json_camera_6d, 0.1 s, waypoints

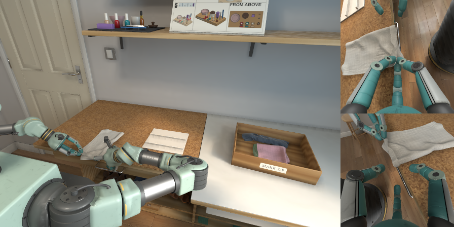R -324 225 931, -65 26 71, 75 13 65, 62, tips 0 -39 146, 34 19 147, -34 19 146. L -475 202 970, 72 59 37, 3 50 -87, 0, tips 0 5 148, 8 -6 150, -7 -3 148. Base. Camera 666, 1 -88 -47
{"right": {"position": [-0.324, 0.225, 0.931], "rotation": [-0.079, -0.956, 0.283, 0.753, 0.129, 0.645], "gripper": 0.062, "thumb": [0.000, -0.039, 0.146], "index": [0.034, 0.019, 0.147], "middle": [-0.034, 0.019, 0.146]}, "left": {"position": [-0.475, 0.202, 0.970], "rotation": [0.698, -0.630, -0.340, 0.029, 0.499, -0.866], "gripper": 0.000, "thumb": [0.000, 0.005, 0.148], "index": [0.008, -0.006, 0.150], "middle": [-0.007, -0.003, 0.148]}, "base": [0.000, 0.000, 0.000]}

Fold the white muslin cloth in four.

{"right": {"position": [-0.323, 0.225, 0.931], "rotation": [-0.077, -0.956, 0.284, 0.753, 0.131, 0.645], "gripper": 0.062, "thumb": [0.000, -0.039, 0.146], "index": [0.034, 0.020, 0.147], "middle": [-0.034, 0.020, 0.146]}, "left": {"position": [-0.472, 0.203, 0.970], "rotation": [0.697, -0.635, -0.334, 0.031, 0.492, -0.870], "gripper": 0.009, "thumb": [0.000, -0.010, 0.139], "index": [-0.013, 0.008, 0.136], "middle": [0.011, 0.006, 0.136]}, "base": [0.000, 0.000, -0.001]}
